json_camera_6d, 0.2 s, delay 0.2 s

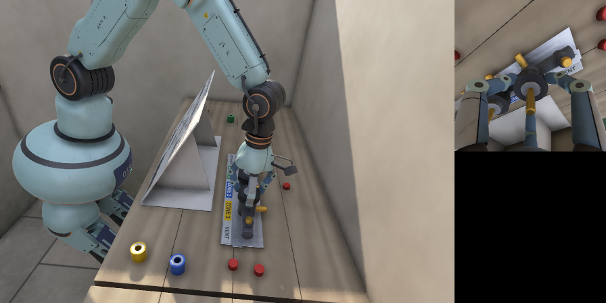R 57 106 682, -8 84 53, -91 16 -39, 51, tips 0 -33 146, 29 18 146, -29 18 146. Base. Camera 521, 8 -84 -53
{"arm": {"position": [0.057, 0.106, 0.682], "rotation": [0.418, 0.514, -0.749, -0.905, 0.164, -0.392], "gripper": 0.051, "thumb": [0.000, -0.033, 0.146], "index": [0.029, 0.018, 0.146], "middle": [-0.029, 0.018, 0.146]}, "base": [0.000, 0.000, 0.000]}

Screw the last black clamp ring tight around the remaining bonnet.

{"arm": {"position": [0.058, 0.107, 0.682], "rotation": [-0.216, 0.504, -0.836, -0.973, -0.179, 0.143], "gripper": 0.036, "thumb": [0.000, -0.015, 0.139], "index": [0.006, 0.004, 0.135], "middle": [-0.006, 0.005, 0.137]}, "base": [0.000, 0.000, 0.000]}
